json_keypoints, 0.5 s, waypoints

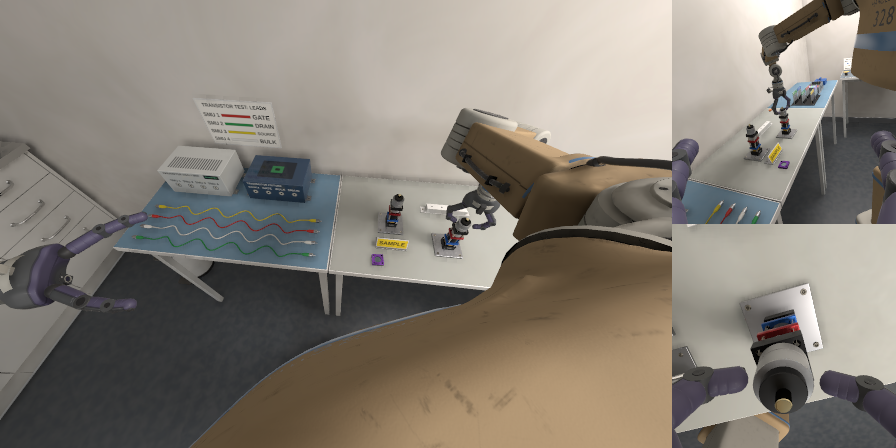R 239 -617 140, -1 0 -100, -81 -58 1, 48, tips 0 -33 130, 0 32 131. L 376 159 431, -23 -97 -7, -96 24 -12, 126, tips 0 75 146, 0 -74 147. Base. Camera 79 -37 746, 50 -29 -81, -50 -87 0
{"right": {"points": [239.8, -617.2, 259.9, 266.7, -597.3, 139.8, 211.3, -636.9, 140.1], "thumb": [0.0, -32.6, 130.4], "index": [0.0, 32.1, 130.5]}, "left": {"points": [403.4, 275.1, 439.5, 305.5, 175.7, 422.4, 446.5, 141.4, 439.8], "thumb": [0.0, 74.6, 146.0], "index": [0.0, -74.1, 146.5]}, "base": [0.0, 0.0, 0.000]}

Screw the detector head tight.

{"right": {"points": [239.6, -616.6, 259.5, 236.3, -582.7, 139.5, 242.9, -650.5, 139.6], "thumb": [0.0, -32.8, 130.3], "index": [0.0, 32.5, 130.6]}, "left": {"points": [403.3, 275.2, 439.4, 305.5, 175.7, 422.4, 446.5, 141.5, 439.8]}, "base": [0.1, 0.2, 0.000]}
